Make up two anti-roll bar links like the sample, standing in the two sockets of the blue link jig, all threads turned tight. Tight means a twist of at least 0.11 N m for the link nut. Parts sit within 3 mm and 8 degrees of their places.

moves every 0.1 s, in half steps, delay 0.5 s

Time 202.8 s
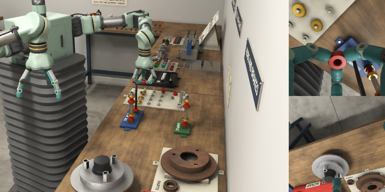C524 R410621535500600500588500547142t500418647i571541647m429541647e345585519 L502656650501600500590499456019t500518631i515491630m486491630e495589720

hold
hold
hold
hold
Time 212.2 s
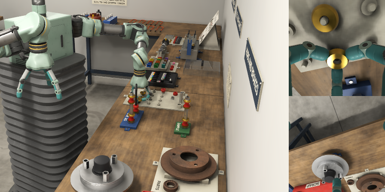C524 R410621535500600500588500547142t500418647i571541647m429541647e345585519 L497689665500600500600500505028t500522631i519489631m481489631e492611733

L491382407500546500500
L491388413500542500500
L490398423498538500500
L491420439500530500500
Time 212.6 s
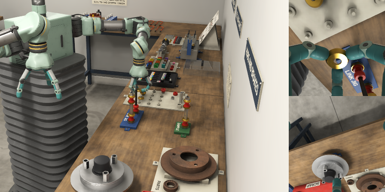C524 R409620535500600500588500547142t500418647i571541647m429541647e345585519 L496669655500600500599500483029t500523631i519490631m481490631e494600727

L494442458500522500500
L497468478500512500500
hold
hold
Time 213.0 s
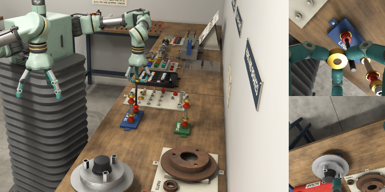C524 R409621535500600500588500547142t500418647i571541647m429541647e345585519 L494649639500600501591500457029t500523631i519490631m481490631e496587711

hold
hold
hold
hold
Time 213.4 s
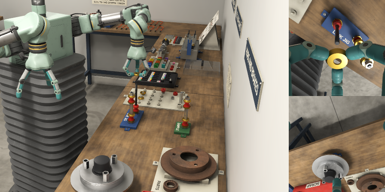C524 R409621535500600500588500547142t500418647i571541647m429541647e345585519 L493639631500600501584500446028t500523631i519490631m481490631e495579702

L498514504
L498530504
L498548504
L498552504
L498546504
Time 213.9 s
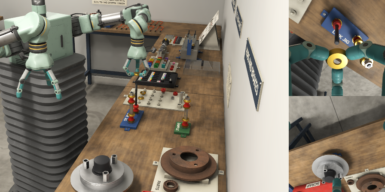C524 R409621535500600500588500547142t500418647i571541647m429541647e345585519 L493639631500600500584500446028t500523631i519490631m481490631e495579702

L498536504
L500528502t500493496i491506495
L498530502
L498544502
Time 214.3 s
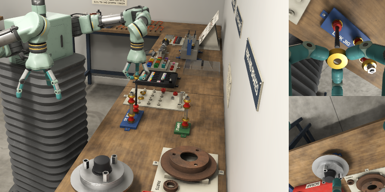C524 R409621535500600500588500547142t500418647i571541647m429541647e345585519 L493645631500600500584500446028t500523631i519490631m481490631e496581702

L498560502
L500570504
L500574504
L500566504
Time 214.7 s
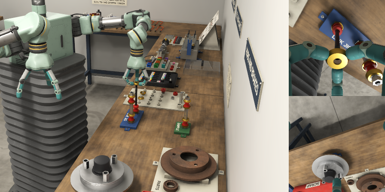C524 R409621535500600500588500547142t500418647i571541647m429541647e345585519 L493652631500600500584500446029t500523631i519490631m481490631e496586702

L498552502
L498530502
hold
hold
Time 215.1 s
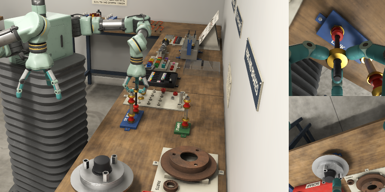C524 R409621535500600500588500547142t500418647i571541647m429541647e345585519 L493661631500600500584500446029t500523631i519490631m481490631e497592701

L500498504
hold
hold
hold
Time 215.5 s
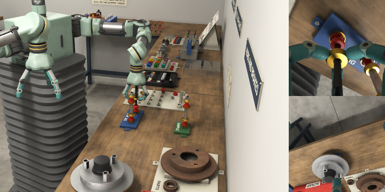C524 R409621535500600500588500547142t500418647i571541647m429541647e345585519 L493671631500600500584500446029t500523631i519490631m481490631e497599700

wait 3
L500496504t500496498i495503497m505503497
Lt500501500i499500500m501500500
L500492504t500501500i501499500m499499500
L500486502t500503500i502499500m498499500
L498462502t500503500i503498500m497498500
L498430502t500503500
L498390502i502499500m498499500
L504364506i502499500m498499500
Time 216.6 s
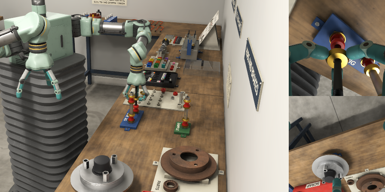C524 R409621535500600500588500547142t500418647i571541647m429541647e345585519 L493671632500600500584500446031t500524632i520490632m480489632e497599701

L527366521t500501501i501498501
L558394541i501498501m499499501
L591454561m499499501
L614506574
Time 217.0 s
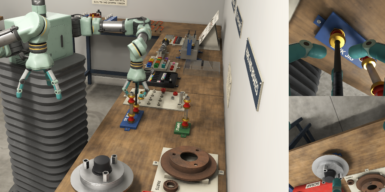C524 R410621535500600500588500547142t500418647i571541647m429541647e345585519 L493664631500600500584500446037t500528632i523488632m477487632e497596701

L626544581500502500500
L628556581
L626558581
L624556581
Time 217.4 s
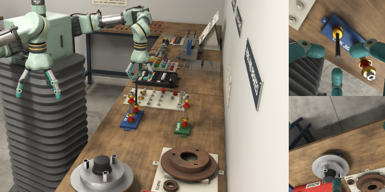C524 R409621535500600500588500547142t500418647i571541647m429541647e345585519 L499643635500600500584500446041t500529633i524486632m476486632e496582705

L624554581
L622558579
L610566572
L593574559
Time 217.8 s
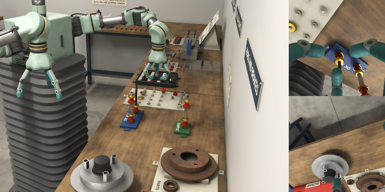C524 R410621535500600500588500547142t500418647i571541647m429541647e345585519 L521650648499600500584500446041t500529633i524486633m475486633e496584714

L560572539
L531560522
L508536506
hold
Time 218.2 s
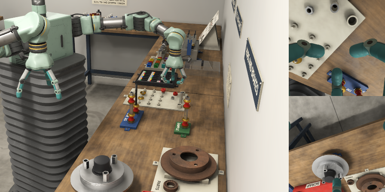C524 R409620535500600500588500547142t500418647i571541647m429541647e345585519 L543660662499600500584501446041t500529633i524486633m475486633e496591715

hold
hold
hold
hold
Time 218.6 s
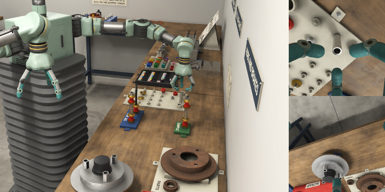C524 R410621535500600500588500547142t500418647i571541647m429541647e345585519 L554672668499600500584500446041t500529633i524486633m475486633e497599709

hold
hold
L496496500
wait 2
L494516502t500494500i496503500m504503500
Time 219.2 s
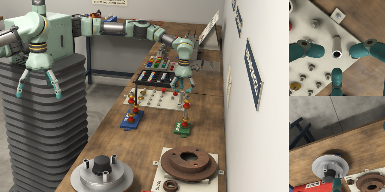C524 R410620535500600500588500547142t500418647i571541647m429541647e345585519 L554674668500600500584500446041t500529633i524486633m475486633e497601709

L492532502
L492546504i496503500m505503500
L496542504t500497500i496502500m505502500
L498530504t500497500i496502500m505502500
Li496502500
Lt500499500i499500500m501500500
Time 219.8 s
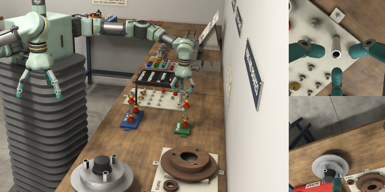C524 R409620535500600500588500547142t500418647i571541647m429541647e345585519 L554675668500600500584500446037t500526633i523487633m477487633e497601709

Lt500498498i495503497m505503497
Lt500498500i499500500m500501500
Lt500498499i496502498m504503498
Lt500496501i497502501m503502501
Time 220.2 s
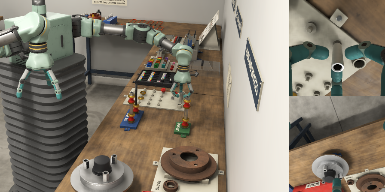C524 R410621535500600500588500547142t500418647i571541647m429541647e345585519 L553682668500600500584500446026t500521633i518490633m483490633e497605708

Lt500496501i497502501
Lt500496501i497502501m503502501
Lt500501500i500500501m501500500
Lt500497497i495503496m506503496
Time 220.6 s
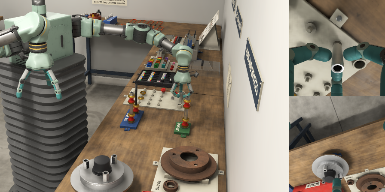C524 R409620535500600500588500547142t500418647i571541647m429541647e345585519 L553682668500600500584500446020t500519632i515491632m485492632e497606708

Lt500492495i490506492m510506492
Lt500489493i487508489m513508489
Li488507491
Lt500491494
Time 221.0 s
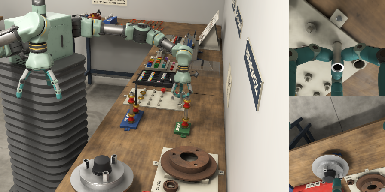C524 R409620535500600500588500547142t500418647i571541647m429541647e345585519 L553682668500600500584500446014t500516633i512493633m488493633e497606708

hold
hold
L496484500
L496470500
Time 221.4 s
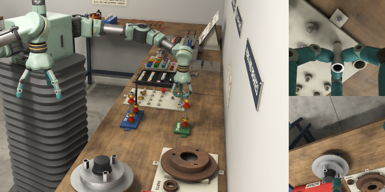C524 R410621535500600500588500547142t500418647i571541647m429541647e345585519 L553682668500600500584500446011t500515632i511493631m489493632e497606708

L492450500
L484438495
L457424478
L428418460
L403420443
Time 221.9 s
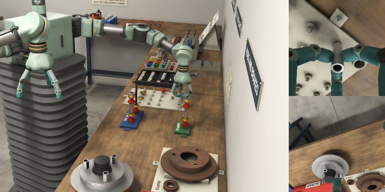C524 R410621535500600500588500547142t500418647i571541647m429541647e345585519 L553681668500600500584500446011t500515632i511493631m489493632e497606708

L391426436
L388432432
L386432430
L388434432
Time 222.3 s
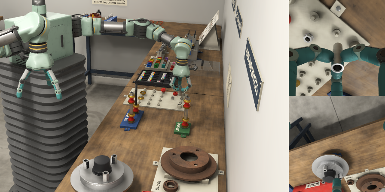C524 R410620535500600500588500547142t500418647i571541647m429541647e345585519 L550671666500600500584500446011t500515632i511493632m489493632e497600711

L388434432500500502500
L388434432
L386434432
L393438436
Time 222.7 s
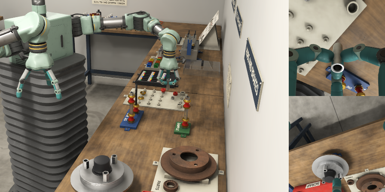C524 R409620535500600500588500547142t500418647i571541647m429541647e345585519 L531658655501600500584499446011t500515632i511493632m489493632e496591716

L405444445
L426456458
L447468471
L471482486
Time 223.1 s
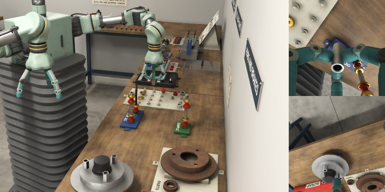C524 R410621535500600500588500547142t500418647i571541647m429541647e345585519 L512647642501600500584500446011t500515632i511493632m489493632e496584712

hold
hold
hold
L500498502
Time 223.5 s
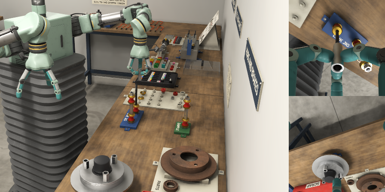C524 R409621535500600500588500547142t500418647i571541647m429541647e345585519 L496638633501600500584500446011t500515632i511493632m489493632e495578704

L498500502
L498510502
L496522504
L498530504
L498530506
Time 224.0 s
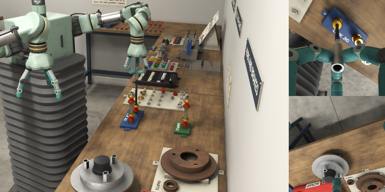C524 R410621535500600500588500547142t500418647i571541647m429541647e345585519 L493637631500600500584500446011t500515632i511493632m489493632e495577702

L498528504
L498530504
L498544502
L498560504
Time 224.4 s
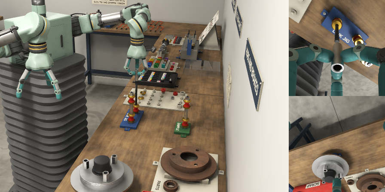C524 R409621535500600500588500547142t500418647i571541647m429541647e345585519 L493639631500600500584500446011t500515632i511493632m489493632e495578702

L498572504
L500576504
L500578502
L500576502
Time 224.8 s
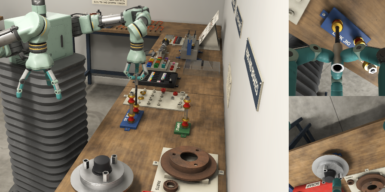C524 R409621535500600500588500547142t500418647i571541647m429541647e345585519 L493645631500600500584500446011t500515632i511493632m489493632e496581702

L498566502
L498554502
L498532504t500492495i488508490m512508490
hold
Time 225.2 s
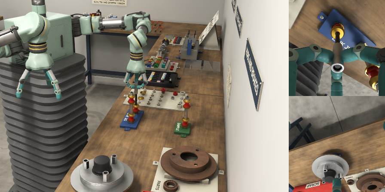C524 R409621535500600500588500547142t500418647i571541647m429541647e345585519 L493656631500600500584500446011t500515632i511493632m489493632e497589702

hold
hold
hold
hold
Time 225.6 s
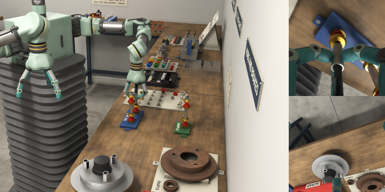C524 R409621535500600500588500547142t500418647i571541647m429541647e345585519 L493669631500600500584500446011t500515632i511493631m489493632e497597701

hold
L500498504
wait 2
L500496504t500496497i493504495m506504495
Lt500499500i499500500m501500500
L500494502t500502500i501499500m499499500
L500488502t500503500i503499500m498499500
L498468502500498500500t500504500i504498500m497498500
L498440504t500508500i508496500m492496500
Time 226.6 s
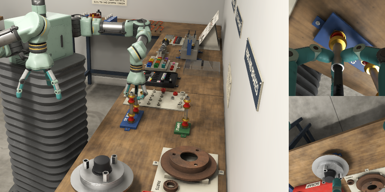C524 R409621535500600500588500547142t500418647i571541647m429541647e345585519 L493670632500600500584500446011t500515632i511493631m489494632e497598701

L499402510500496500500t500510500i511494500m489494500
L503380526500496500500t500508501i509495501
L508410567500494500500t500505500m494497500
L512468609500494500500t500502500
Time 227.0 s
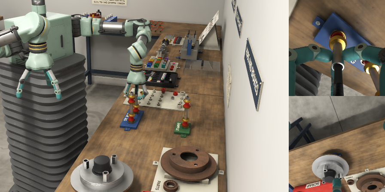C524 R409621535500600500588500547142t500418647i571541647m429541647e345585519 L493670632500600500584500446016t500517632i513492632m487492632e497598701

L518526639500494502500
L520554647500494500500
L520566647500494500500
L518568645500494500500
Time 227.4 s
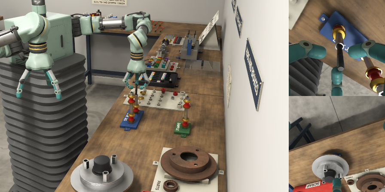C524 R409621535500600500588500547142t500418647i571541647m429541647e345585519 L494653634500600500585500448038t500528633i523486632m477487632e497589703

L518568643
L516568639500496500500
L515576627502496500500
L512582605502496500500
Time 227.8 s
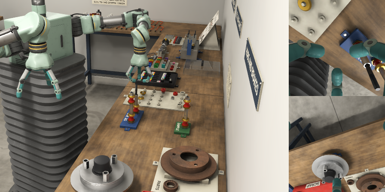C524 R410620535500600500588500547142t500418647i571541647m429541647e345585519 L497657656500600500587500451041t500529632i524486633m476486632e495589724

L508578571e476528537
L504562536500498498500e489520515
L501536512e500508500
L498516502
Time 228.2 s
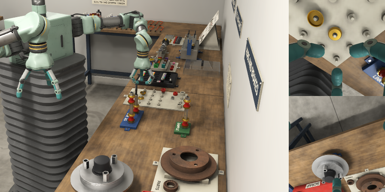C524 R409620535500600500588500547142t500418647i571541647m429541647e345585519 L500669681500600499588500453041t500529632i524486633m476486632e487596747

L498502500500500500500
hold
hold
L498510500
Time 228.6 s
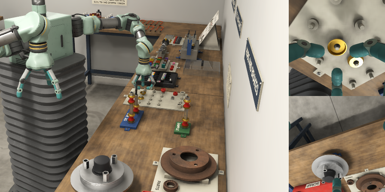C524 R410620535500600500588500547142t500418647i571541647m429541647e345585519 L502682693500600500589500455041t500529632i524486633m476486632e481601756

L498524502
L496536502
L498534502
L498522500
hold
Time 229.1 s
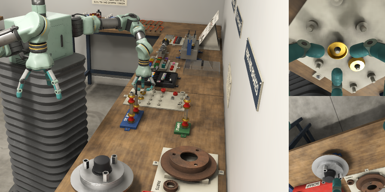C524 R410620535500600500588500547142t500418647i571541647m429541647e345585519 L502684693500600500589500455041t500529632i524486633m476486632e481602756

hold
hold
hold
hold
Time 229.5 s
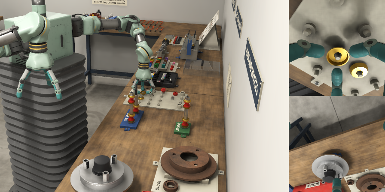C524 R410620535500600500588500547142t500418647i571541647m429541647e345585519 L502689693500600500589500455041t500529632i524486633m476486632e481604755

hold
L498498500
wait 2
Lt500493500i496503500m504502500
hold
Li495503500
Lt500497500i495502500m504502500
Lt500502500i499500499m501500500
Lt500497497i493504495m507504496
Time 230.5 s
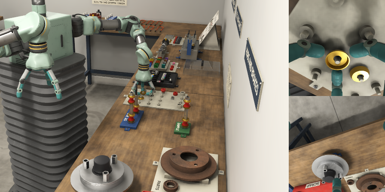C524 R410620535500600500588500547142t500418647i571541647m429541647e345585519 L502690693500600500589500455041t500529632i524486633m476486632e482605755

Lt500492494i487508490m513508491
Lt500488493i483510488m517510488
Li484509490m516509490
hold
